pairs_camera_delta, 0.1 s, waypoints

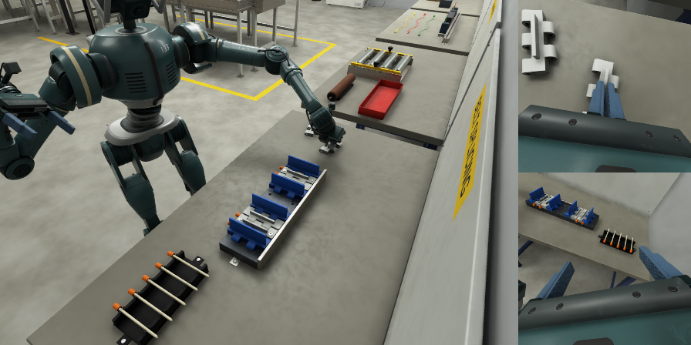R -499 -99 756, 80 60 2, -14 23 -96, 110. L 294 -128 1243, 41 27 87, 78 39 -49, 5. Base. Camera 707, 1 -78 -62

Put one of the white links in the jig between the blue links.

L: position x=+0 y=-23 z=-19 rotation rx=-0.1 ry=+0.3 rz=+0.3 grip=-5 | base forward=+0 left=+0 turn_left=+0.0
